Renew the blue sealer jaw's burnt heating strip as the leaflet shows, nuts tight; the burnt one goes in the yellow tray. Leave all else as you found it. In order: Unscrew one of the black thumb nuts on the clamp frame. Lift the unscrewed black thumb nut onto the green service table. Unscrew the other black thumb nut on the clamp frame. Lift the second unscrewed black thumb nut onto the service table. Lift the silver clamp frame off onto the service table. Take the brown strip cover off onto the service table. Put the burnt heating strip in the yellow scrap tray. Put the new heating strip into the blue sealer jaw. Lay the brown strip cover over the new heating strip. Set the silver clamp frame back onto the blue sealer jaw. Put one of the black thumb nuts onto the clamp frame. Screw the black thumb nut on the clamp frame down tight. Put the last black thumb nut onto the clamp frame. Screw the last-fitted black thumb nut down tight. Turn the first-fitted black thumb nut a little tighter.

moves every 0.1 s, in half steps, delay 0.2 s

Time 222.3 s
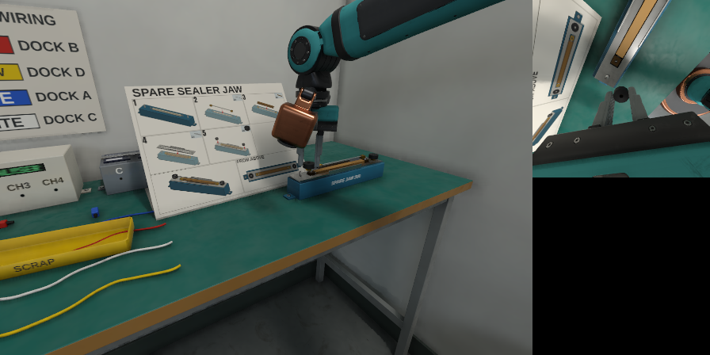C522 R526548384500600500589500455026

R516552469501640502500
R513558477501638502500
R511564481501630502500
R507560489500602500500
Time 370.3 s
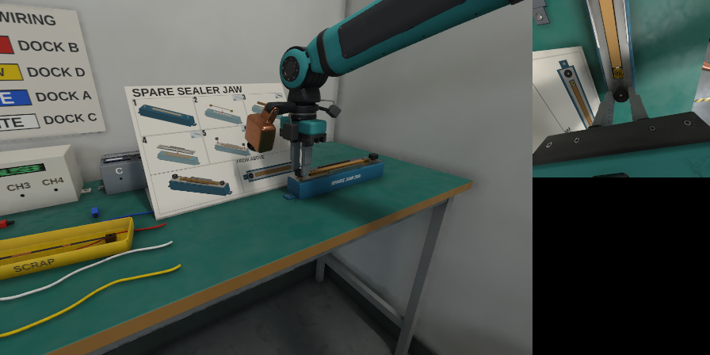C522 R521554394500600500538500408026

R502498499500650500500
R502498499500650500500
R503498498500650500500
R503498498500650500500
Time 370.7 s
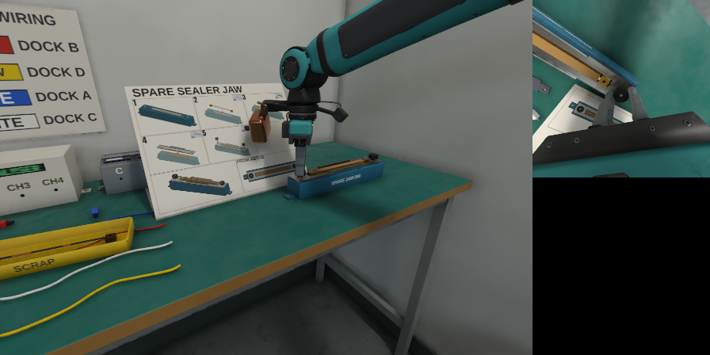C522 R521554394500600500459500409026

R503498498500650500500
R503498498500650500500
R502498499500650500500
R502498499500650500500
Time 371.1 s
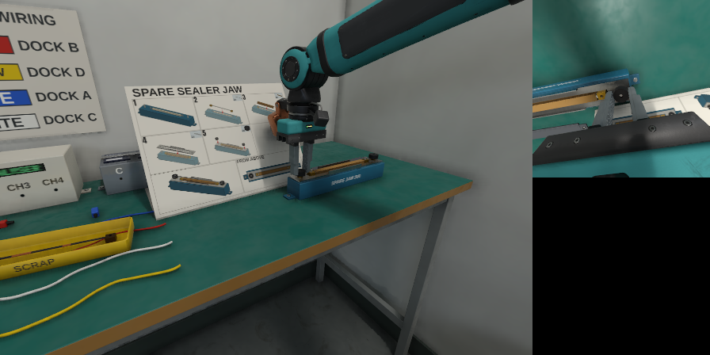C522 R522554394500600500406500467026

R502498499500648500500
R502498499500648500500
R502498499500650500500
R502498499500650500500
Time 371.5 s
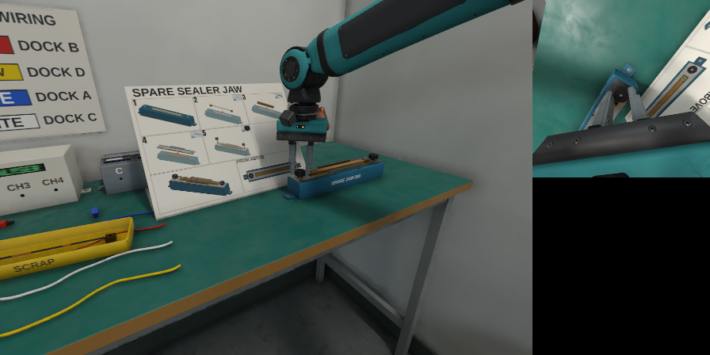C522 R522555394500600500416500554026

R502498499500650500500
R502498499500650500500
R502498499500650500500
R502498499500650500500
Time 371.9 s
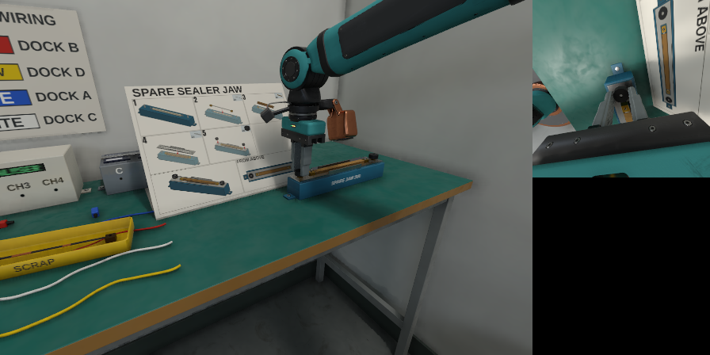C522 R522555394500600500482500598026

R502498499500642500500
R502498499500604500500
R502498499500560500500
hold
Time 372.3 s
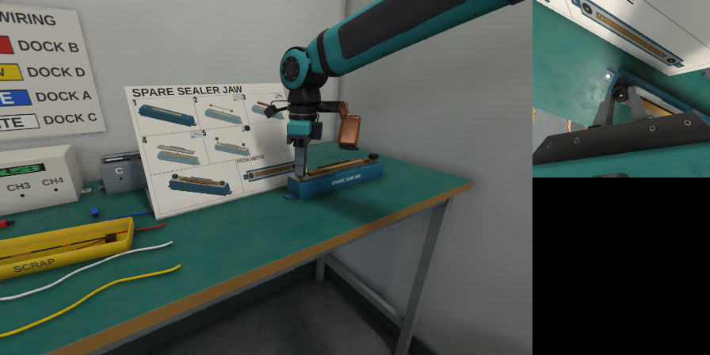C522 R522555394500600500546500589026

R502498499500508500500
hold
hold
hold
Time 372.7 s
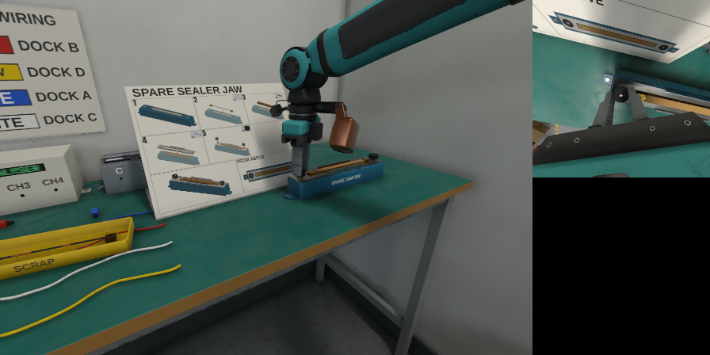C522 R522555394500600500555500583026

R502498499500492500510
R502498499500478500508
R502498499500440500500
R502498499500400500500
R502498499500370500500
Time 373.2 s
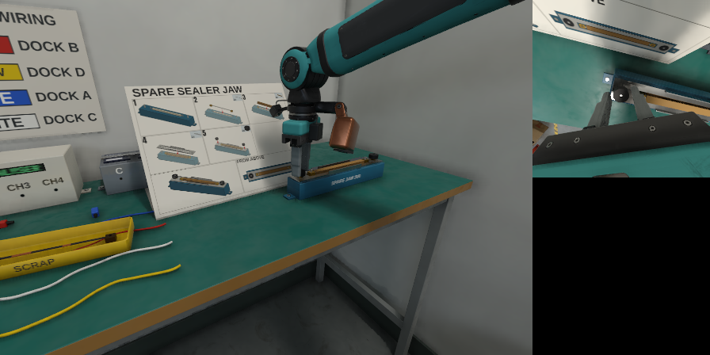C522 R522555394500600500547500588036

R502498499500354500500
R502498499500350500500
R502498499500348500500
R502498499500348500500
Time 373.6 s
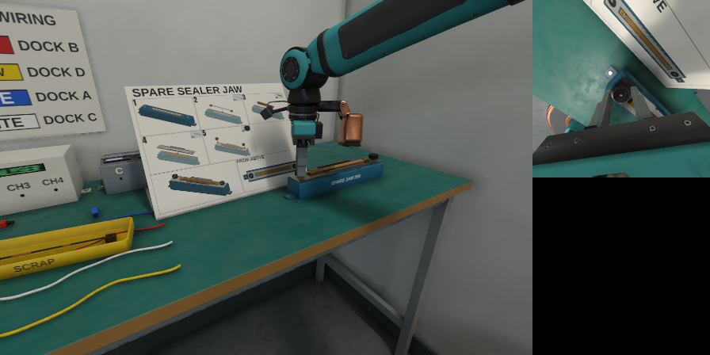C522 R522555394500600500475500597034

R500498497501348502500
R500498497501348502500
R502498499501348502500
R502498499500348500500
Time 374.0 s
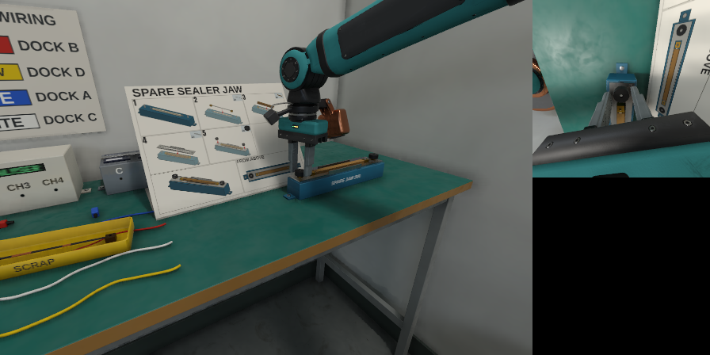C522 R522555394500600500418500557034

R502498499500348500500
R502498499500348500500
R502496499501348502500
R502496499501350502500
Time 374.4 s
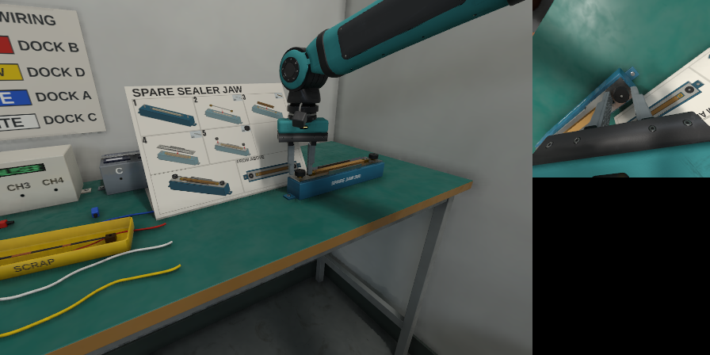C522 R522555394501600500403501478034

R502496499500350500500
R502498499500348500500
R502498499498348501500
R502498499498348501500
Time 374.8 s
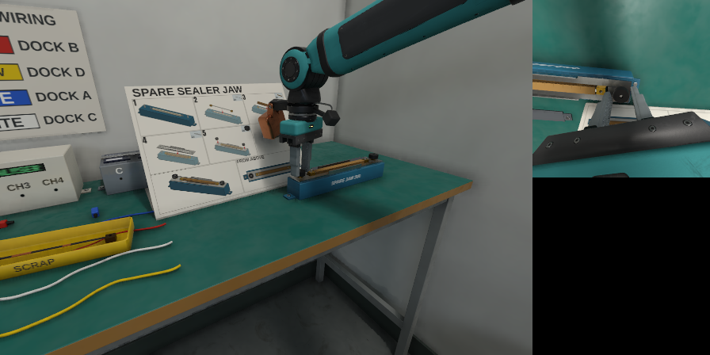C522 R522555394500600500450501414034

R502498499498356501500
R502498499500394500500
R502498499500438500500
hold
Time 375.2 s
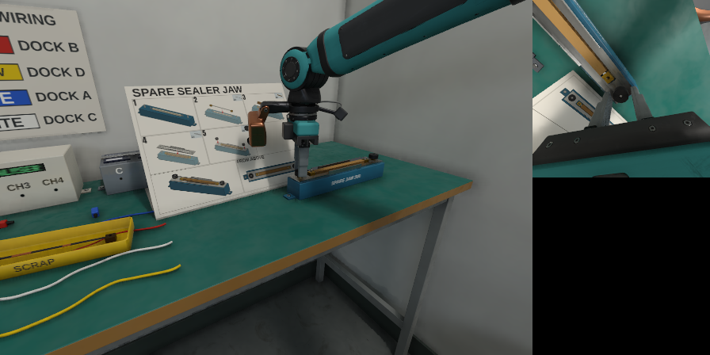C522 R522555394500600500528500404034

hold
hold
hold
R500498500500508500466
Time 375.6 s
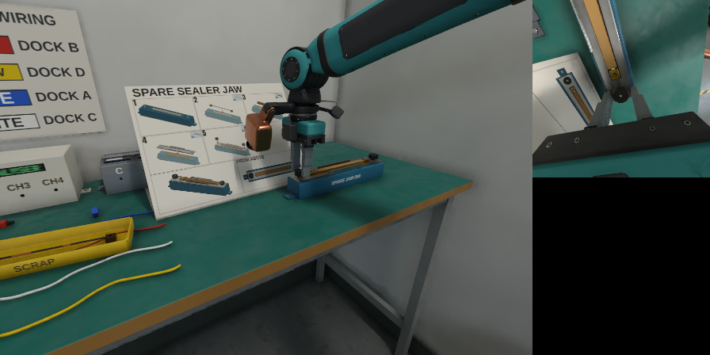C522 R522555394500600500545500410034

R500498500500522500500
R502498499500558500500
R502498499500596500500
R502498499500626500500
R502498499500640500500
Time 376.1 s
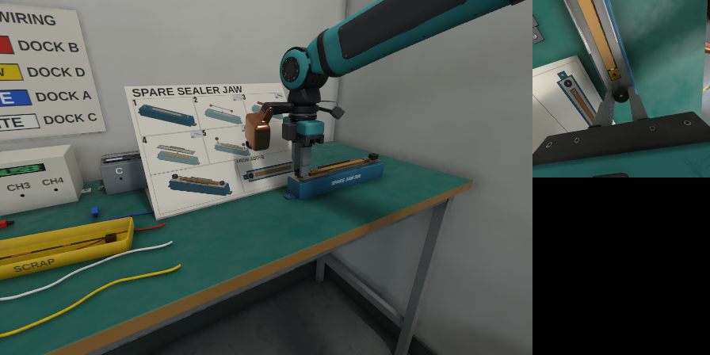C522 R522555394500600500530500404026

R502498499500644500500
R502498499500644500500
R502498499500644500500
R502498499500644500500
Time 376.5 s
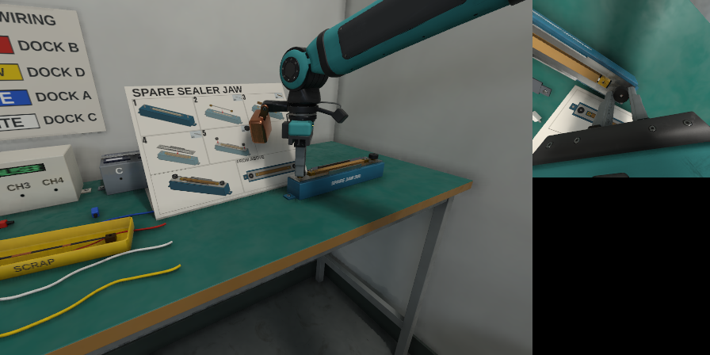C522 R522555394500600500449500414026

R502498499500644500500
R502498499500644500500
R502498499500646500500
R502498499500646500500
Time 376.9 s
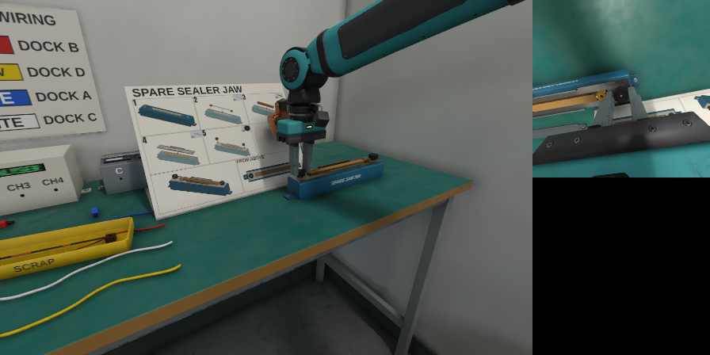C522 R522555394500600500403500475026

R502498499500646500500
R502498499500644500500
R502498499500644500500
R502498499500644500500
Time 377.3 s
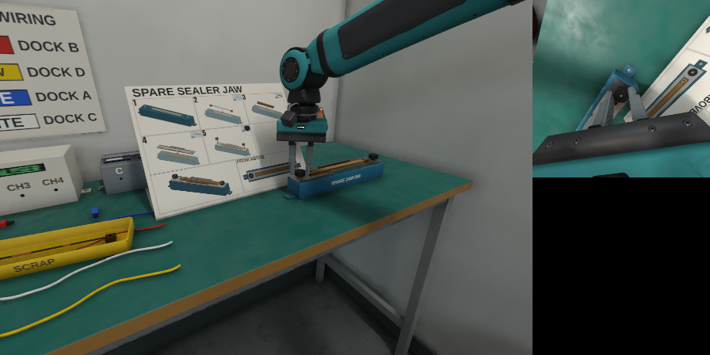C522 R522555394500600500409500542026

R502498499500646500500
R502498499500646500500
R502498499500646500500
R502498499500642500500
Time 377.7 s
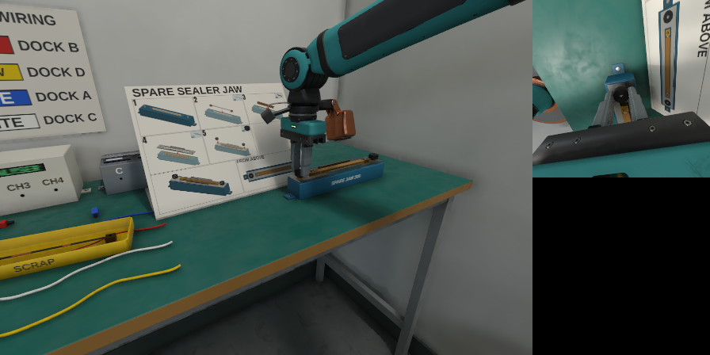C522 R522555394500600500465500594026

R502498499500618500500
R502498499500590500500
R502498499500560500500
R502498499500540500500
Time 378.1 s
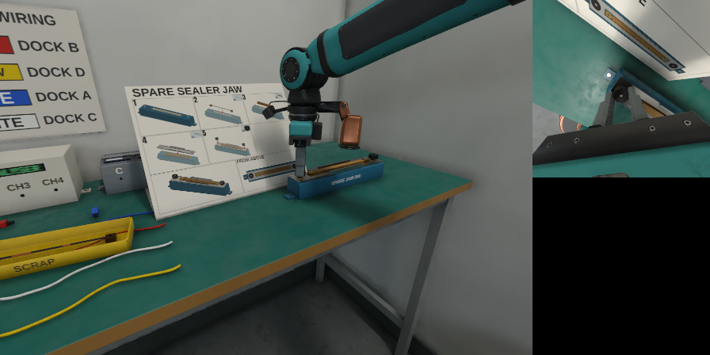C522 R522555394500600500535500594025

hold
hold
hold
hold
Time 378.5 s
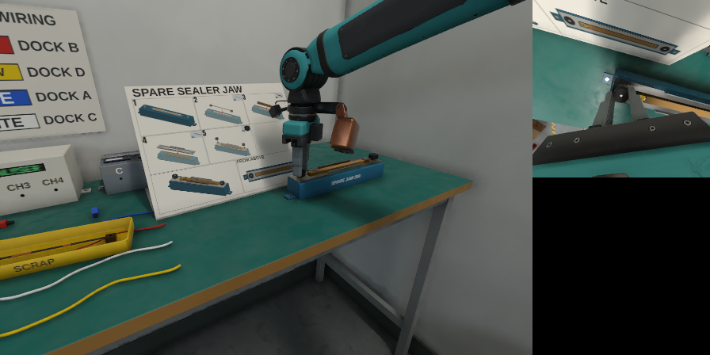C522 R522555394500600500554500584025

hold
R502498499500504500517
hold
hold
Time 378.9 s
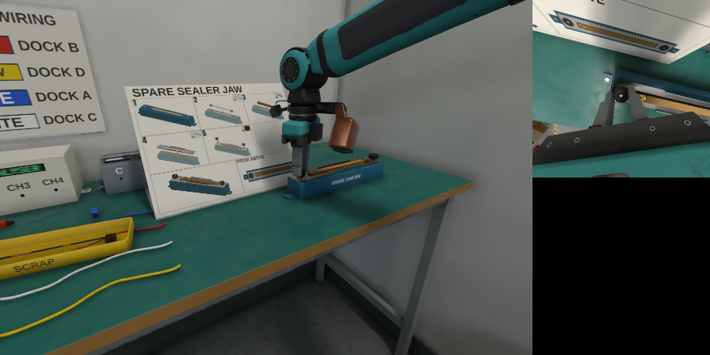C522 R522555394500600500555500584038

hold
hold
hold
R506474501500486500500
R511454504500468500500
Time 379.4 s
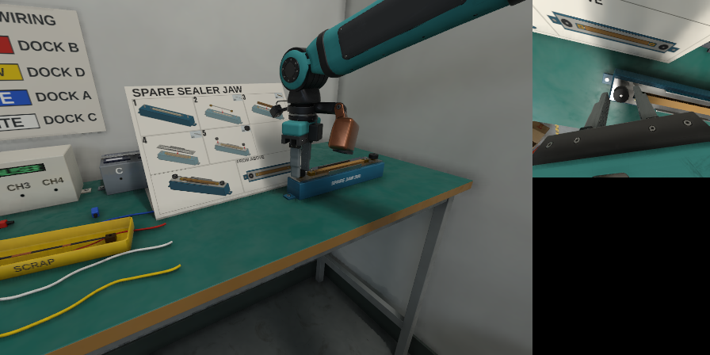C522 R522555394500600500556500583042

R531438516500434500500
R551440526500404500500
R567450536500382500500
R575464540500372500500
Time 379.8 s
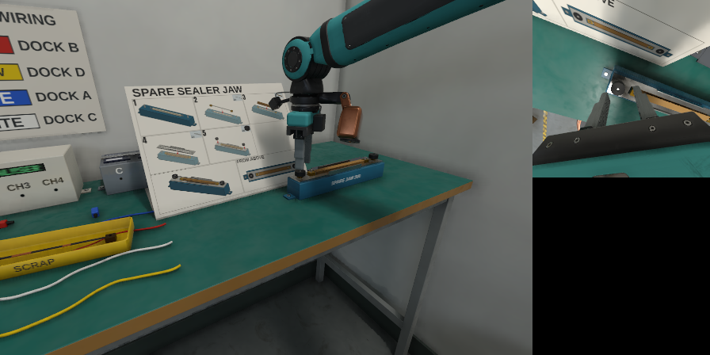C522 R526547397500600500523500597042

R576474542500368500500
R576482542500368500500
R575488540500368500500
R572492540502368499500
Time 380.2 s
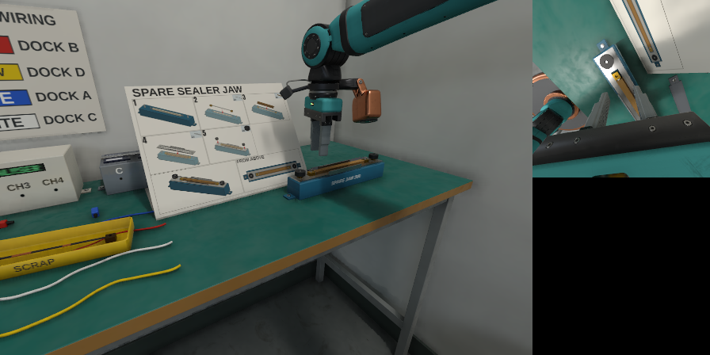C522 R537543402500600499462500593042

R572494540503366500500
R571496538503366500500
R571498538500366500500
R571502538500366500500
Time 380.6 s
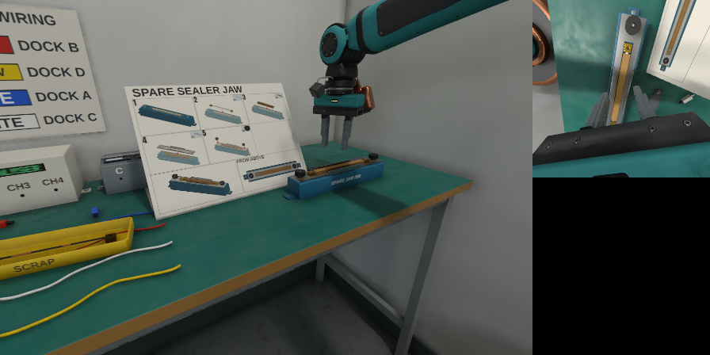C522 R548542409500600500411500545042

R571504538500366500500
R572506540500366500500
R574506538503368500500
R575508540503368500500
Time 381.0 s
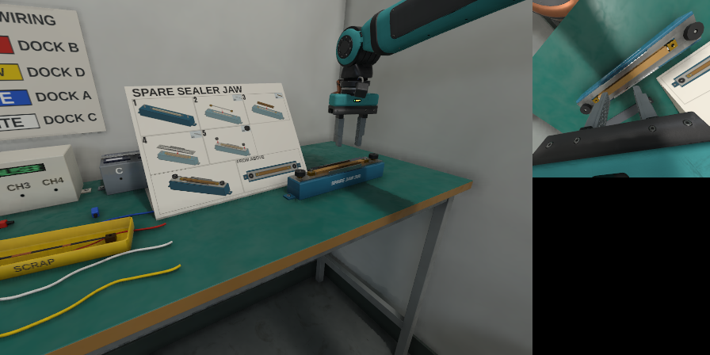C522 R559543415500600499403500474042

R578512540501368502500
R579518542500366500500
R576528542500372500500
R571538538502380499500
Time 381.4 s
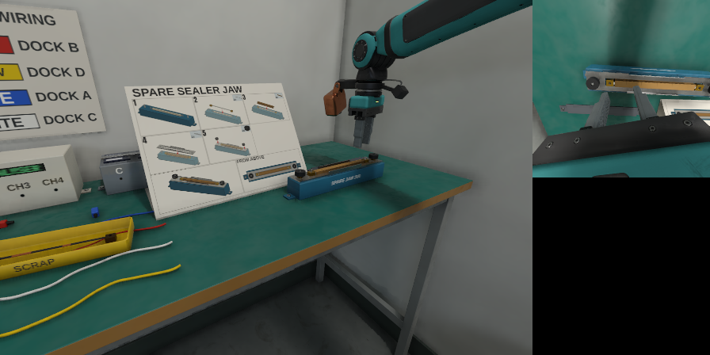C522 R571545421499600500444500417042

R554544529502408499500
R534546517502444499500
R515538506
R504524499500492500500
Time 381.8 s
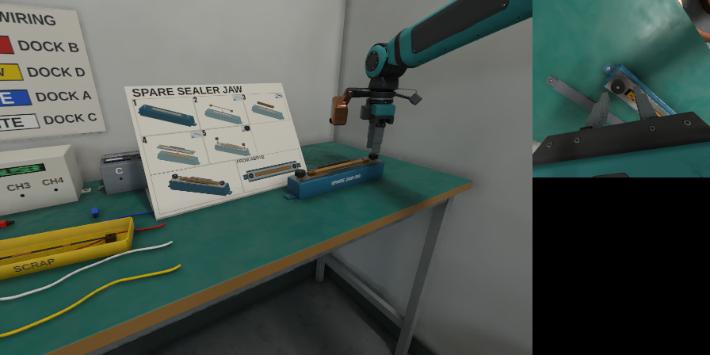C522 R580551427500600500496500400042

hold
hold
hold
hold
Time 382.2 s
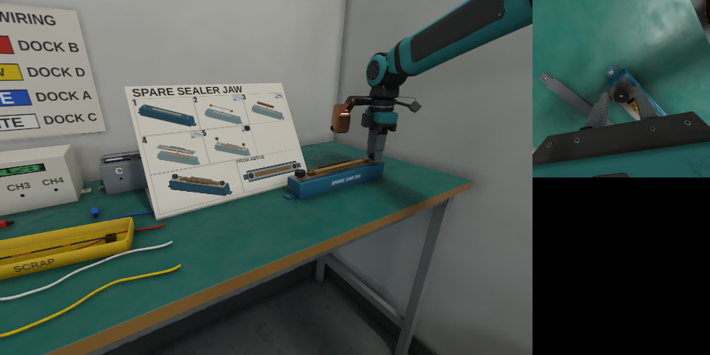C522 R580555427500600500500500400042

hold
hold
R499496498
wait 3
R500498497500508500460
R500498497500522500460
R500498497500558500466
R500498497500596500500
R500498497500624500500
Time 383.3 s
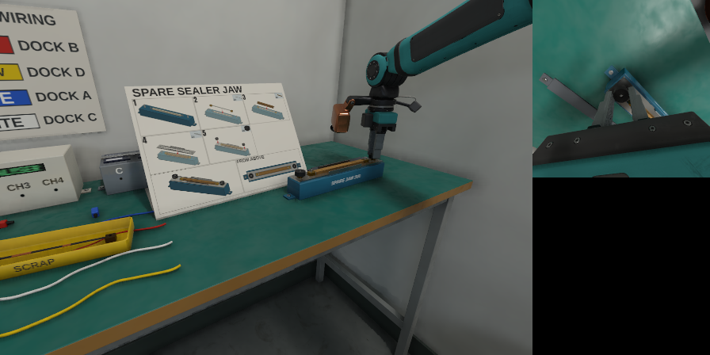C522 R580555427500600500490500401026

R500498497500638500500
R500498497500644500500
R500498497500646500500
R500498497500646500500
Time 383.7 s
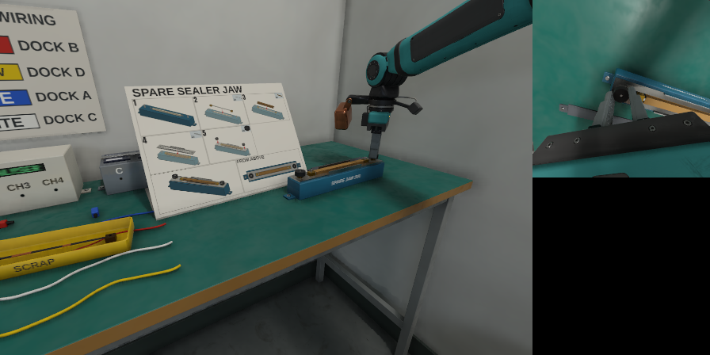C522 R580555427500600500436500423026

R500498497500646500500
R500498497500646500500
R500498497500646500500
R500498497500646500500
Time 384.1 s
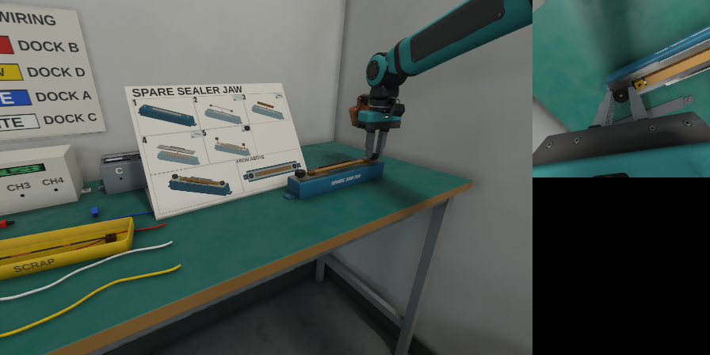C522 R580555427500600500400500501026

R499498498500646500500
R499498498500646500500
R499498498500646500500
R500498497500646500500
